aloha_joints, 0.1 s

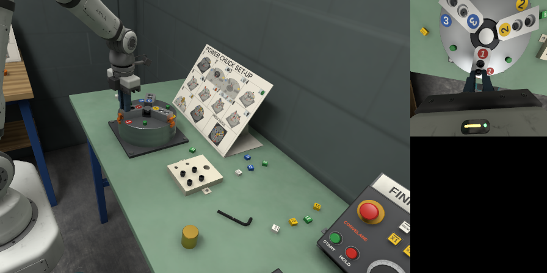R joints -27 18 113 0 49 15, 470 214 994, 0 1 -100, 21 -98 -1, 14. Torso joints 493. Base. Camera 146 -556 1474, 55 60 -58, 79 -61 12
[-0.479, 0.311, 1.978, 0.007, 0.852, 0.262, 0.13, 0.493, 0.000, 0.000, 0.000]

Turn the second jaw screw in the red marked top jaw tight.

[-0.479, 0.305, 1.984, 0.002, 0.843, 0.274, 0.22, 0.493, 0.000, 0.000, 0.000]
